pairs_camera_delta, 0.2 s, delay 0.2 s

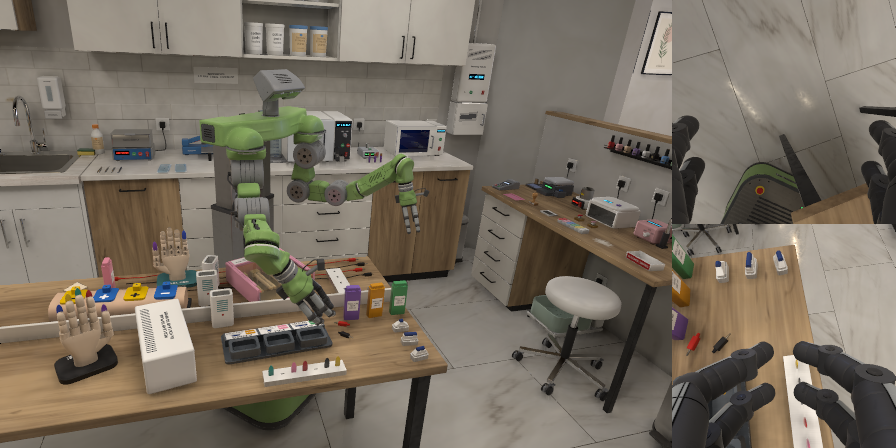R -29 229 1172, 58 70 43, 17 41 -89, 14, tips 19 -15 147, 18 15 147, -18 15 147, -18 -16 146. L 314 4 1870, 19 95 26, -7 28 -96, 126, tips 18 74 147, 18 -74 147, -18 -74 147, -18 74 147. Base. Camera 836, 5 -92 -38

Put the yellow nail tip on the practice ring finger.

R: position x=+1 y=-4 z=+3 rotation rx=-0.2 ry=+0.0 rz=+0.0 grip=-1 index index_x=+0 index_y=+0 index_z=+0 middle middle_x=+0 middle_y=+0 middle_z=+0 ring ring_x=+0 ring_y=+1 ring_z=+0 | L: position x=+1 y=+0 z=+4 rotation rx=-0.2 ry=-0.1 rz=+0.1 | base forward=+3 left=-26 turn_left=+2.9
